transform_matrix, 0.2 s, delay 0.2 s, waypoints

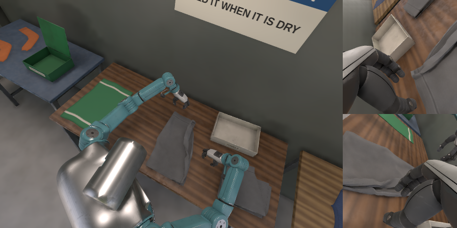R 553 -121 163, -1 9 -100, -9 99 9, 45, tips 15 17 125, 21 77 125, 4 77 125. L 639 262 203, 4 9 -99, -58 81 5, 45, tips 15 -17 124, 21 -77 125, 4 -77 126. Base. Camera 69 -251 1166, 41 41 -81, 80 -60 10
right matrix: -0.996 -0.086 -0.006 0.553 -0.086 0.992 0.088 -0.121 -0.001 0.089 -0.996 0.163; gripper: 0.045; thumb: 0.015 0.017 0.125; index: 0.021 0.077 0.125; middle: 0.004 0.077 0.125
left matrix: -0.815 -0.578 0.043 0.639 -0.572 0.815 0.095 0.262 -0.090 0.052 -0.995 0.203; gripper: 0.045; thumb: 0.015 -0.017 0.124; index: 0.021 -0.077 0.125; middle: 0.004 -0.077 0.126
base: 0.000 0.000 0.000

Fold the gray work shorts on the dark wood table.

right matrix: -0.996 -0.086 -0.006 0.553 -0.086 0.992 0.090 -0.120 -0.002 0.090 -0.996 0.163
left matrix: -0.814 -0.579 0.044 0.628 -0.574 0.813 0.099 0.236 -0.093 0.055 -0.994 0.182; gripper: 0.032; thumb: 0.016 -0.031 0.122; index: 0.021 -0.069 0.124; middle: 0.004 -0.072 0.125
